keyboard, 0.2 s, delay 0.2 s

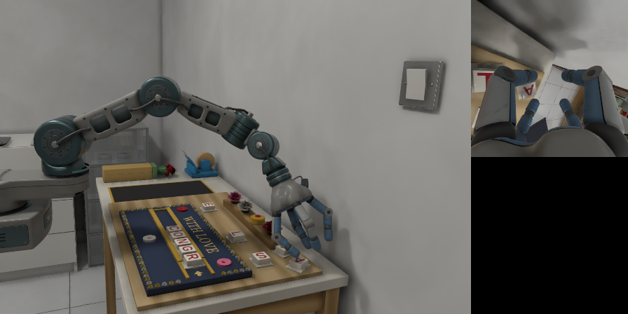R 195 405 878, 45 82 -35, 2 -40 -91, 67, tips 0 -43 158, 43 0 157, 0 43 157, -44 0 157. Camera 484, 1 22 97, 100 -3 0

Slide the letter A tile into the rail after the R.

> a5 f5 s6
